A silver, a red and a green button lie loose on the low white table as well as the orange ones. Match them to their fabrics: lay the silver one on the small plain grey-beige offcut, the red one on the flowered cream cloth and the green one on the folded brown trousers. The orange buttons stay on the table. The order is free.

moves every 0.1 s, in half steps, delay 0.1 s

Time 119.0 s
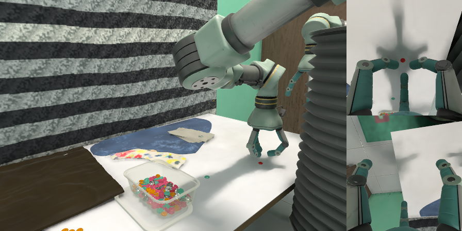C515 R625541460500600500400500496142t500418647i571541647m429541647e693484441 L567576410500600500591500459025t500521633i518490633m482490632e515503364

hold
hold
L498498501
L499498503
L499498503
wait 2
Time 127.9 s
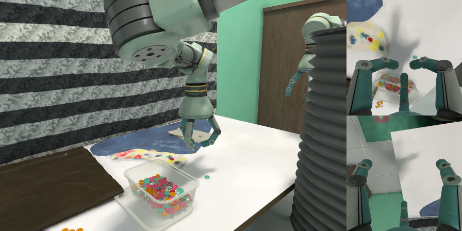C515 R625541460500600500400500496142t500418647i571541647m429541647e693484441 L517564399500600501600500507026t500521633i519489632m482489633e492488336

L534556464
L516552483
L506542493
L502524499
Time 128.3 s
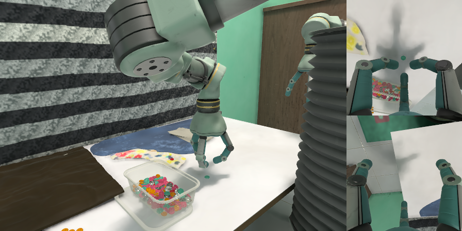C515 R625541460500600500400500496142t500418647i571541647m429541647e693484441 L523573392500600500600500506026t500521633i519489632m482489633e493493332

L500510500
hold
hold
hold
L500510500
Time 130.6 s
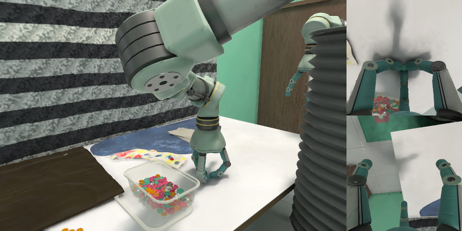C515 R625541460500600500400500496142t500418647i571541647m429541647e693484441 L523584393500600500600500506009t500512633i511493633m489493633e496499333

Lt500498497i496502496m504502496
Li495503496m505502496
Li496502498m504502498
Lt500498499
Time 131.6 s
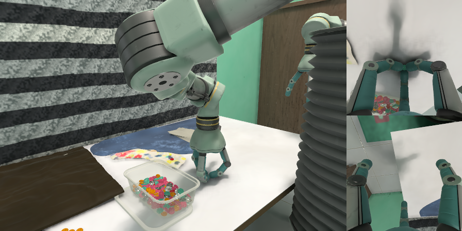C515 R625541460500600500400500496142t500418647i571541647m429541647e693484441 L523583392500600500600500506008t500512632i511494632m490494632e496499332

L502446499
L496430497500498500500
L486408498500494500500
L468396493500488500500
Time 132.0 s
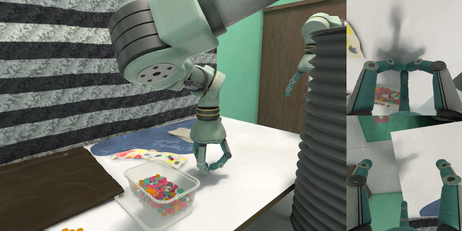C515 R625541460500600500400500496142t500418647i571541647m429541647e693484441 L523576392500600500600500506008t500512632i510494632m490494632e494495332

L436408486498484501500
L406432478498480501500
L382462474498476501500
L372482472500474500500
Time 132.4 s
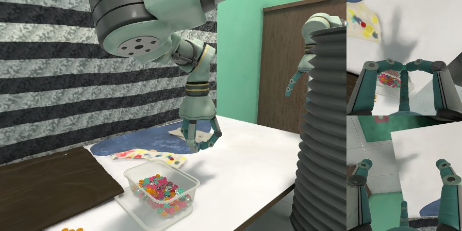C515 R625541460500600500400500496142t500418647i571541647m429541647e693484441 L513561391500600500599500515008t500512632i510494632m490494632e489485327

L369494471500472500500
L368498469500472500500
L369498471501472502500
L368498469501472502500
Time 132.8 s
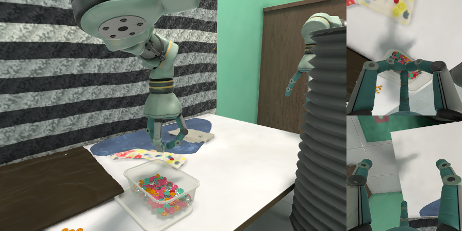C515 R625541460500600500400500496142t500418647i571541647m429541647e693484441 L491559386500600500595500530008t500512632i510494632m490494632e487481318

L369496471501472502500
L367496472500474500500
L370498473500476500500
L372504472500480500500
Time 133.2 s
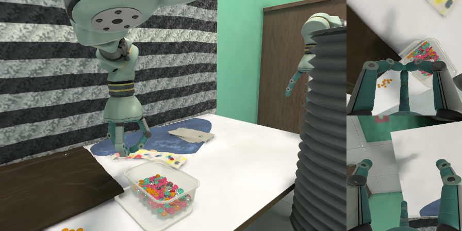C515 R625541460500600500400500496142t500418647i571541647m429541647e693484441 L468559381500600500589500546008t500512632i510494632m490494632e487479316

L383526473501482502500
L399550477501486502500
L431574484
L460582490
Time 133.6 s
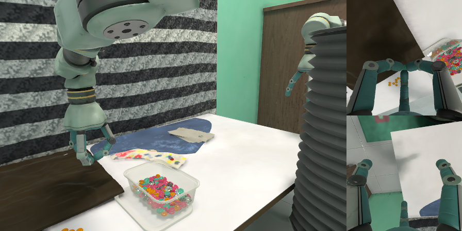C515 R625541460500600500400500496142t500418647i571541647m429541647e693484441 L447563377501600500583499555008t500512632i510494632m490494632e488482323

L485576496
L496562497
L502546499
L502532499
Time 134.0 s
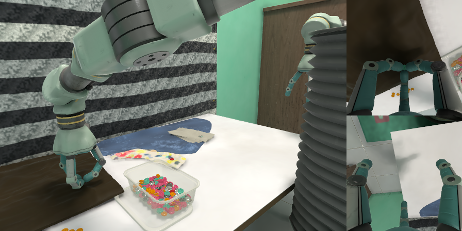C515 R625541460500600500400500496142t500418647i571541647m429541647e693484441 L442576376501600500582499557008t500512632i510494632m490494632e493491335

hold
L502504499
hold
L504496498
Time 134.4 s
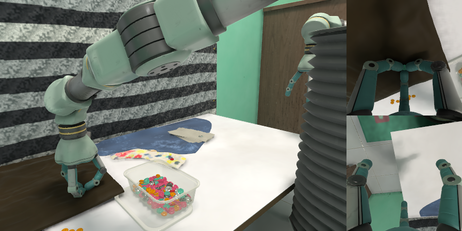C515 R625541460500600500400500496142t500418647i571541647m429541647e693484441 L442581376500600500582500557008t500512632i510494632m490494632e496494340

hold
Lt500499500m503502498
Li499500499m501501499
Lt500501500i501500500m499500500
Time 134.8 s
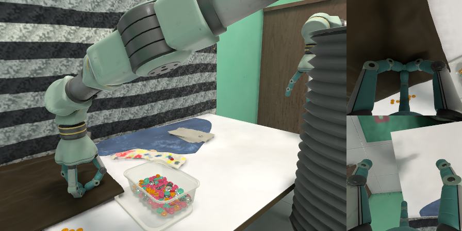C515 R625541460500600500400500496142t500418647i571541647m429541647e693484441 L442581376500600500582500557008t500512632i510494632m490495632e496494340

Lt500502500i502499500m498499500
Lt500503500i503498500m497498500
hold
hold
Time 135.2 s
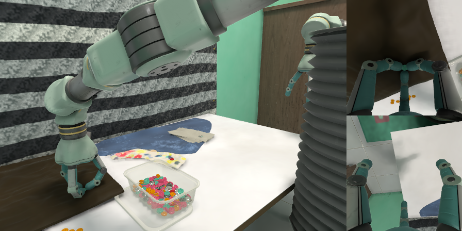C515 R625541460500600500400500496142t500418647i571541647m429541647e693484441 L442581376500600500582500557012t500515632i512493632m488493632e496494340

Lm499499500
hold
hold
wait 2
L505494497
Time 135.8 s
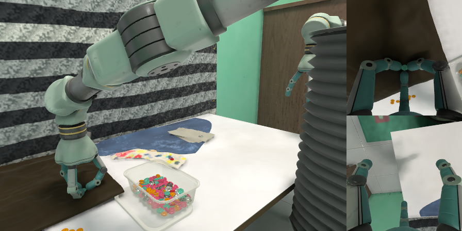C515 R625541460500600500400500496142t500418647i571541647m429541647e693484441 L442581376500600500582500557015t500515632i513492632m486492632e496494340

hold
hold
hold
hold
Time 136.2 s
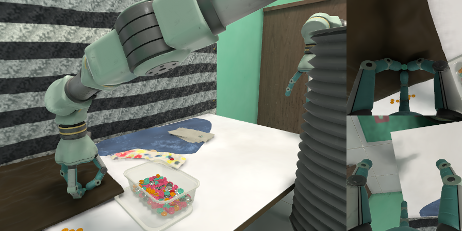C515 R625541460500600500400500496142t500418647i571541647m429541647e693484441 L442581376500600500582500557015t500515632i514492632m486492632e495494339

L504484500t500509500i508495500m493495500
L504470500t500515501i513492500m487492500
L507450497
L514436491t500507500
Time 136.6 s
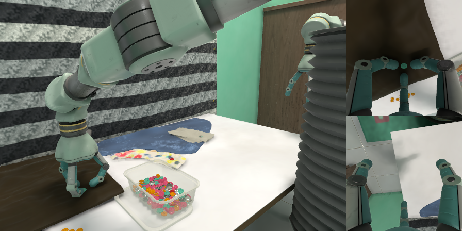C515 R625541460500600500400500496142t500418647i571541647m429541647e693484441 L442579376500600500583500557035t500526633i522487632m478487632e494493337

L528424485
L542418480
L549424477
L550434479
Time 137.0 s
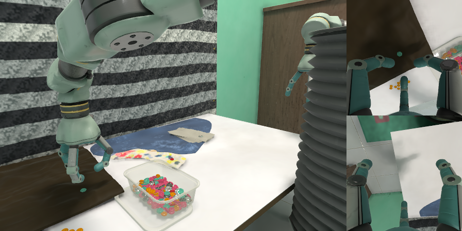C515 R625541460500600500400500496142t500418647i571541647m429541647e693484441 L446566373500600500582500557045t500530633i526485632m473484632e488484323

L540452481
L531466486
L518480491
hold
